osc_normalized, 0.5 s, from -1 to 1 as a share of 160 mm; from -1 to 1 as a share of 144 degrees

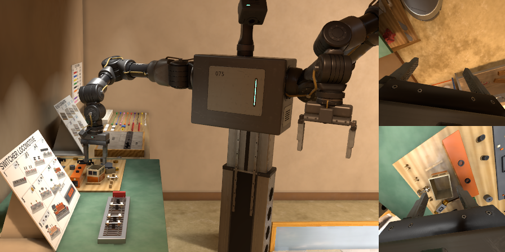R 222 -577 99, 0 0 -100, 30 -95 0, 70. L 440 366 349, 0 0 -100, 0 100 0, 110. Base. Camera 1477 489 605, -88 -44 -21, -45 89 4

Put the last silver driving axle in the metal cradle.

[-0.003, 0.004, -0.101, 0.000, 0.000, 0.000, -0.28, 0.000, 0.000, 0.000, 0.000, 0.000, 0.000, -1.00, 0.000, 0.000, 0.000]
